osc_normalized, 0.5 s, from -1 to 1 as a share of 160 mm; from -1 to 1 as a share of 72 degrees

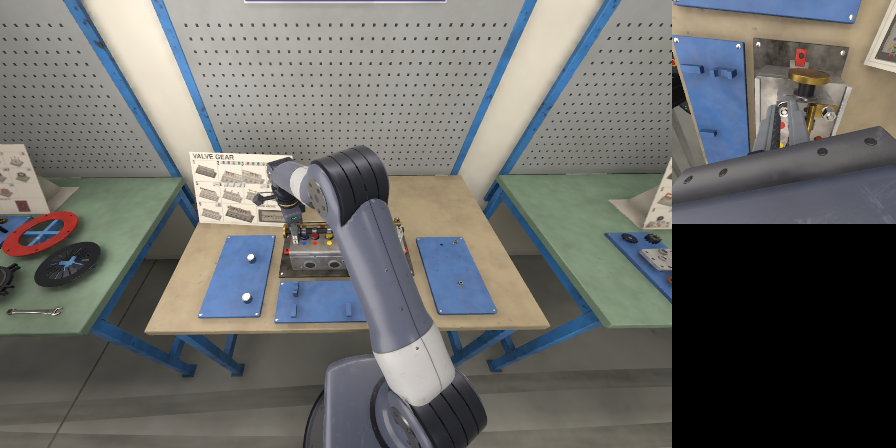R 537 296 176, -2 1 -100, 92 39 -1, 12. Base. Head 0 48. Camera 20 156 778, 67 0 -74, 0 -100 0

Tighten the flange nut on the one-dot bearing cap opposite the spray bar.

[0.001, -0.003, 0.000, -0.009, -0.001, -0.559, 0.51, 0.000, 0.000, 0.000, 0.000, 0.000]
